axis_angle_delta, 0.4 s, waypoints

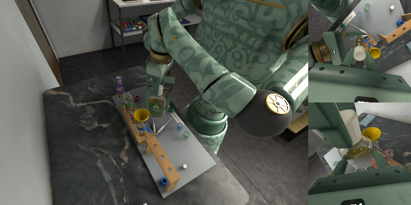R 425 33 149, 51 67 -54, 80 -60 -1, 72. L 426 33 242, 0 -1 -100, 79 61 -1, 33. Base. Camera 645 369 607, -35 -57 -74, -88 47 6

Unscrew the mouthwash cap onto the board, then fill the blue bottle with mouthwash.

right position: 0.0 0.0 0.1; rotation: 0.55 -0.84 -0.01 0.2; gripper: 6.4
left position: 0.0 0.0 0.2; rotation: 0.00 0.00 1.00 50.5; gripper: 2.4
base: 0.0 0.0 0.0
